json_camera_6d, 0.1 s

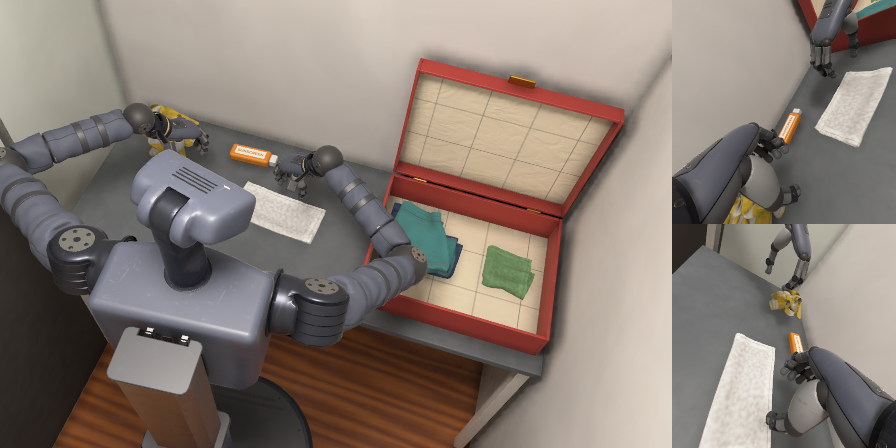R -119 -96 1682, -7 55 83, -73 -60 34, 56, tips 15 12 124, 21 82 125, 4 82 125, -12 83 121, -28 85 109. L -382 -182 1672, -6 55 83, -77 50 -39, 46, tips 15 -16 124, 21 -77 125, 4 -77 125, -13 -78 121, -28 -80 109. Base. Camera 1484, 7 -55 -83
{"right": {"position": [-0.119, -0.096, 1.682], "rotation": [-0.684, 0.579, -0.444, -0.726, -0.600, 0.336], "gripper": 0.056, "thumb": [0.015, 0.012, 0.124], "index": [0.021, 0.082, 0.125], "middle": [0.004, 0.082, 0.125], "ring": [-0.012, 0.083, 0.121], "little": [-0.028, 0.085, 0.109]}, "left": {"position": [-0.382, -0.182, 1.672], "rotation": [0.633, 0.667, -0.394, -0.772, 0.504, -0.387], "gripper": 0.046, "thumb": [0.015, -0.016, 0.124], "index": [0.021, -0.077, 0.125], "middle": [0.004, -0.077, 0.125], "ring": [-0.013, -0.078, 0.121], "little": [-0.028, -0.080, 0.109]}, "base": [0.000, 0.000, 0.000]}

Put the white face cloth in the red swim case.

{"right": {"position": [-0.134, -0.084, 1.691], "rotation": [-0.575, 0.652, -0.494, -0.814, -0.517, 0.265], "gripper": 0.057, "thumb": [0.015, 0.011, 0.124], "index": [0.021, 0.082, 0.125], "middle": [0.004, 0.083, 0.125], "ring": [-0.012, 0.083, 0.121], "little": [-0.028, 0.086, 0.109]}, "left": {"position": [-0.417, -0.204, 1.683], "rotation": [0.716, 0.606, -0.347, -0.696, 0.577, -0.428], "gripper": 0.047, "thumb": [0.015, -0.016, 0.124], "index": [0.021, -0.078, 0.125], "middle": [0.004, -0.078, 0.125], "ring": [-0.013, -0.078, 0.121], "little": [-0.027, -0.080, 0.109]}, "base": [0.000, 0.000, 0.000]}
